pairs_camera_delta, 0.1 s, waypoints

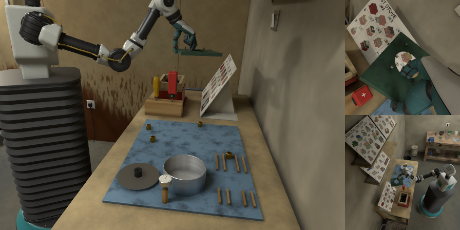R 49 -292 1102, -9 91 41, 94 -5 33, 47, tips 15 14 124, 23 79 125, 7 74 125, -10 43 56, -22 42 51. Base. Camera 505, 3 -92 -40

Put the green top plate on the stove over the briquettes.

position x=+0 y=-8 z=+18 rotation rx=+1.1 ry=-8.5 rz=-4.2 grip=-15 thumb thumb_x=+4 thumb_y=+35 thumb_z=-9 index index_x=-1 index_y=-20 index_z=-4 middle middle_x=-1 middle_y=-15 middle_z=-5 ring ring_x=+0 ring_y=+0 ring_z=+0 little little_x=+0 little_y=+0 little_z=+0 | base forward=+0 left=+0 turn_left=+0.0
